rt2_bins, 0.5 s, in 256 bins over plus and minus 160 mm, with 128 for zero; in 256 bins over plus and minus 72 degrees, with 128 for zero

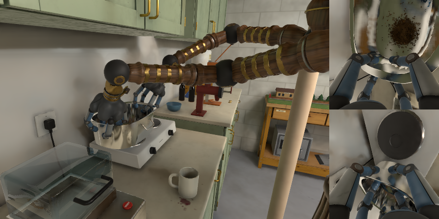R 849 -143 192, 45 26 -85, -66 74 -12, 43, tips 0 -31 178, 30 0 178, 0 32 178, -31 0 178. L 848 174 191, 46 -26 -85, -65 -75 -13, 45, tips 0 33 178, 33 0 178, 0 -31 178, -30 -1 178. Camera 329 789 516, 37 -88 -30, -92 -39 2

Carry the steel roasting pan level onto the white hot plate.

0 127 125 135 128 128 128 163 128 116 128 140 128 128 128 138 128 119 128 129 127 131 136 128 128 128 160 128 140 128 139 129 128 128 117 129 116 128 128
